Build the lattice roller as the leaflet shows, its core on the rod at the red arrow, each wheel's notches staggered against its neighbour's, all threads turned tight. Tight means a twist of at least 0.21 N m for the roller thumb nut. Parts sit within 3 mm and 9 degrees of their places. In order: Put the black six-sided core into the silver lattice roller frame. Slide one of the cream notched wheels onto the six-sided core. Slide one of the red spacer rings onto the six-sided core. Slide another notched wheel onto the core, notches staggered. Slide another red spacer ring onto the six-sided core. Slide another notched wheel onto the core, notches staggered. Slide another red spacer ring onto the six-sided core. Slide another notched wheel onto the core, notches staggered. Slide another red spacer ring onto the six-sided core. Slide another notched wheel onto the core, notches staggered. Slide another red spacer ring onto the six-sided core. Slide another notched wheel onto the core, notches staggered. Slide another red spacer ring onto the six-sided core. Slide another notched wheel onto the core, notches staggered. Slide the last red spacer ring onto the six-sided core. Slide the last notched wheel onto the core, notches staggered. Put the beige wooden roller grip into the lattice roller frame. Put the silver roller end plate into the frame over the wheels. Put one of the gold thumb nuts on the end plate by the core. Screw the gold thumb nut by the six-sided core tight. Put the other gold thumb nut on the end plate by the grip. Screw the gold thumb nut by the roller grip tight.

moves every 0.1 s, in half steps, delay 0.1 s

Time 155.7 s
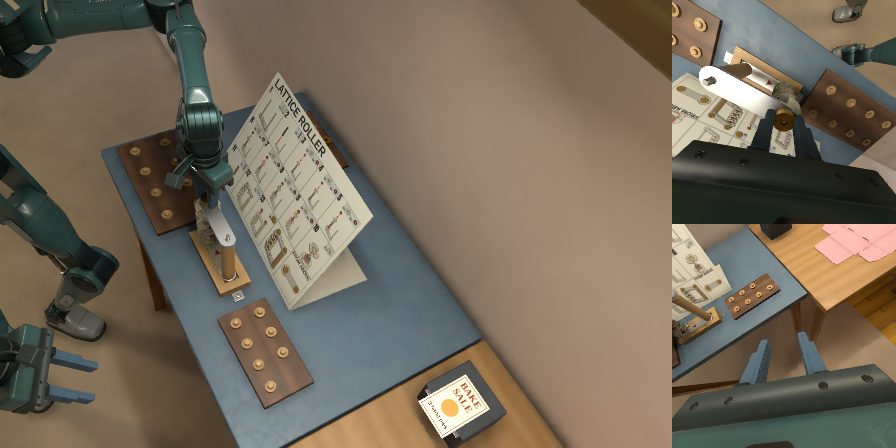C553 R443728339571570510514500401039e332678313 L473740438500600499435501576026e448681510

L500500500500614500500e500500500
L500500500500616500500
L500500500500616500500
L500500500500618500500
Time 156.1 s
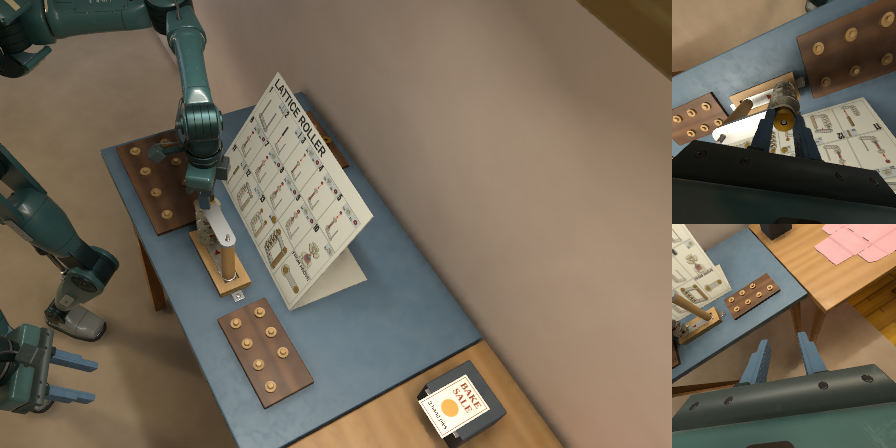C553 R443728339571570510514500401039e332678313 L473740439500600499518500598026e448682510

L500500500500616500500
L500500500500606500500e500500500
L500500500500568500500
hold
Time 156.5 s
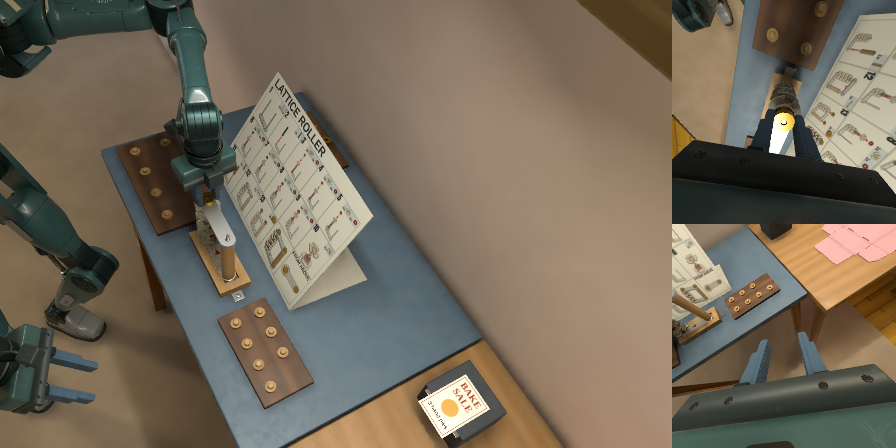C553 R443728339571570510514500401039e332678313 L473740439501600499584500555026e448683510

L499500498500504500500
hold
hold
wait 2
L502500499498450501512
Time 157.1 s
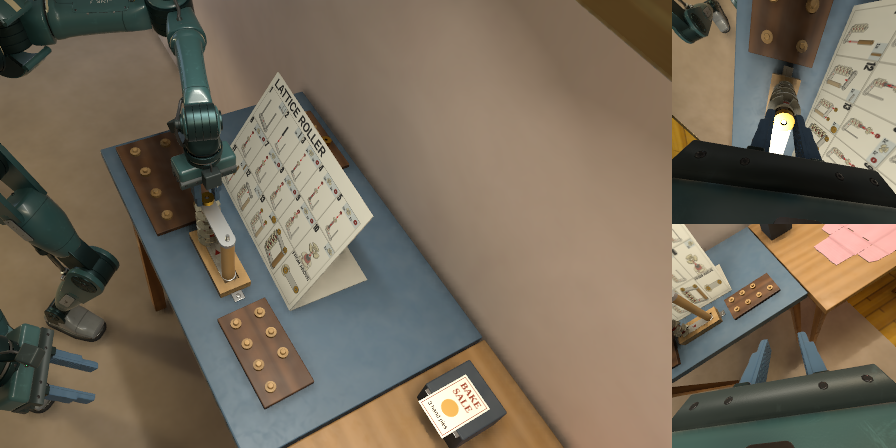C553 R443728339571570510514500401039e332678313 L473740439501600499586500551026e448683510

L502500499498400501500
L500500500500386500500
L500500500500384500500e499488498
L500500500500384500500
